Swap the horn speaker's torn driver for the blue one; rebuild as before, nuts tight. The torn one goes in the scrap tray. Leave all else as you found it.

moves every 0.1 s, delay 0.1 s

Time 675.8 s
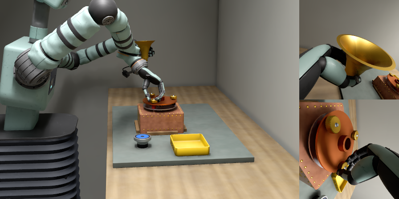C515 R502595626503579439598511519014t522527603i517558605m505548604e463514589 L492571743509531405400501490029t513482604i520441605m506440605e397586791

R498504504500488501500
R498504504500487501500
R498504505500487501500
R498504505500487501500t496536478m499485489
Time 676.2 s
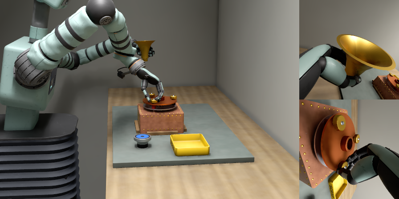C515 R502595626512579440593512534012t524529602i517559605m505547604e461514585 L493571743509531405400501490029t513482604i520441605m506440605e397586791

R498504505500487501500
R498504505500487500500
R499504505500490500500
hold
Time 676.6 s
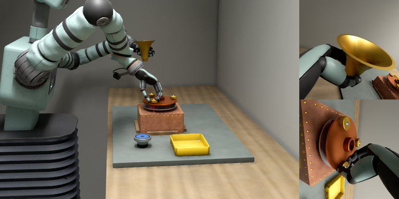C515 R502595626522579443586512549009t526531600i517559605m504546604e460515580 L493571743509531405400501490029t513482604i520441605m506440605e397586791

hold
hold
R499503506t497518492i501486496m500493495
R499502506t499500500i500500501m500501500
Rt500499500i500501500
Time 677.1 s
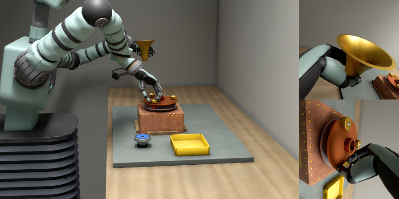C515 R502596626523579443585512551009t527531600i517560605m503545603e460515579 L493571743509531405400501490029t513482604i520441605m506440605e397586791

R499500505t499499500i500502500m500503500
R499499505t499499500i500503499m500504500
R499498505t499497501i500503500m500506501
R499497505t494490503i501508500m500518501
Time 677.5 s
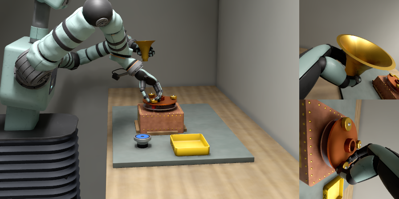C515 R502596626523579443585512551013t527528600i516562605m503545603e460515579 L493571743509531405400501490029t513482604i520441605m506440605e397586791

R499496505t489487504i502508500m502521501 Lt501487497m499507497
R498495503t487487503i503503500m503521501
R498494500t491495502m502506501
R499494499m501498501
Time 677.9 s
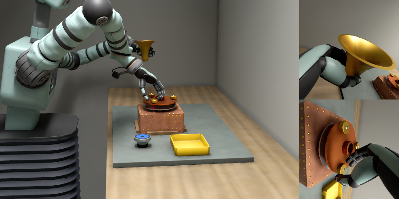C515 R502594628523579443585512552040t515515605i518567605m505567605e459514579 L493571744509531405400501490028t513482604i520441605m505441605e397586791

R499495498t498502500i502499500
R499497498i501497500
R499498499i501496500
Ri500496500
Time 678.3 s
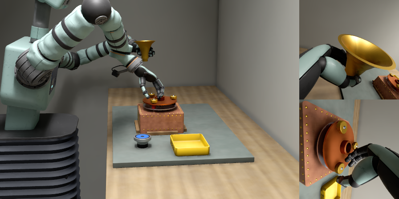C515 R502593627523579443585512552035t513517605i520565605m505563605e459513579 L493571744509531405400501490028t513482604i520441605m505441605e397586791

hold
R500499499501502500500
R501498499503516501500
R502497499505531501500
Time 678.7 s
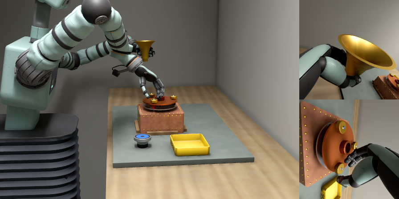C515 R502593627517580443590512543033t513517605i520562605m505563605e459513581 L493571744509531405400501490028t513482604i520441605m505441605e397586791

R503497499506540500500
R503498498507544500500
R502498498507545499500
R501498497506542498500
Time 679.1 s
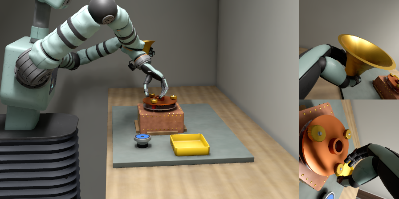C515 R503592628481586452597511480033t513517605i520562605m505563605e463515591 L493572744509531405400500490028t513482604i520441605m505441605e397586791

R500499497504526498500
R499499498501509499500
hold
hold
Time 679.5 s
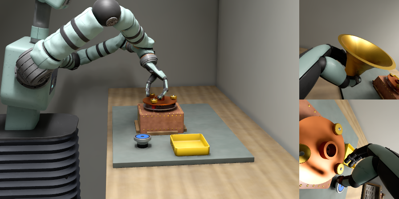C515 R503592627472588461590510458033t513517605i520562605m505563605e464516594 L493571744509531405400501490028t513482604i520441605m505441605e397586791

R499504499
R499509498
R499509498
R499507499t500502500i500497500m500497500
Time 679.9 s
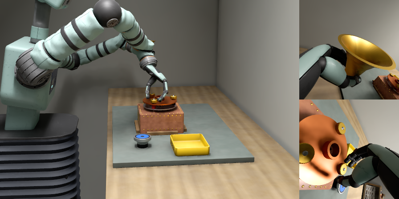C515 R503595627472588461590510459033t513517605i520562605m505563605e466517594 L493572744509531405400500490028t513482604i520441605m505441605e397586791

R498504499501499499500t500504500i500495500m500495500
Rt500504500m500495500
R498504498500499501500t499505500i501495500m500495500 Lt500487497m500506498
Rt499504500i501495500m500495500
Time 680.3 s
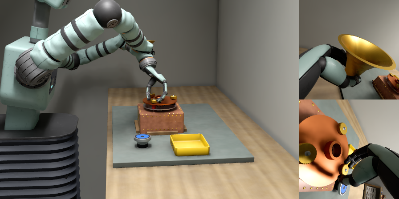C515 R503596627474588461591509460025t513521605i519560605m505557605e466517594 L493571744509531405400501490028t513482604i520441605m505441605e397586791

R498503498500499502500t500502500i501495500m500495500
Rt500499500i501495500m500499500
R497503498501498501500i501494500
Ri501494500
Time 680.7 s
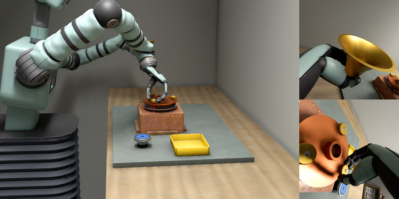C515 R503596627475588460592509461024t513520605i519557606m505555606e466517594 L493572744509531405400500490028t512482604i520441605m505440605e397586791

Ri501494500
R497503499500499502500t501511498i501495498m500495498
R497504499t503529490i499486495m499486494
R497504499500499501500t505542478i498477490m499479489
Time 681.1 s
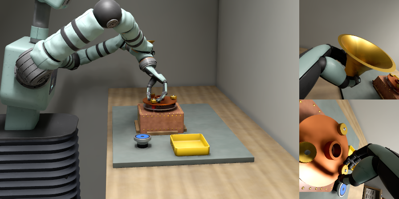C515 R503596627475588460592509462020t513522605i519556605m505554605e466517594 L493571744509531405400500490028t512482604i520441605m505440605e397586791

Rt506544474i498474489m499478488
R498503499500498502500t507543473i497475489
R499503500500494502500e503506495
R498503500501490501500
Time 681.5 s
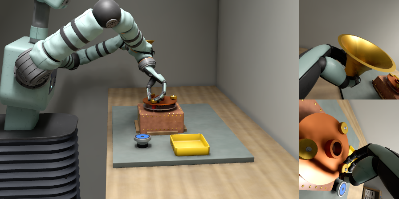C515 R502595627476588458594509466015t513525604i521555605m503550604e466518593 L492571744509531405400501490028t512482604i520441605m505440605e397586791

R498504500501489501500
R499505501500489502500t508535477m501482489
R499505501500488501500
R498505501500487501500 Lt502487497
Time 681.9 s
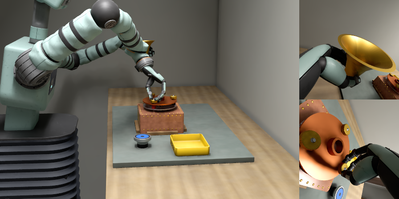C515 R502595627483588455598509481008t512531602i523556605m503549604e465517589 L492571744509531405400501490028t512482604i520441605m505440605e397586791

R499505501500487501500
R499505501500487501500t506536477i493473489m501481488
R499505502500487500500t506537476i492472488m500480487
R498505502500488500500
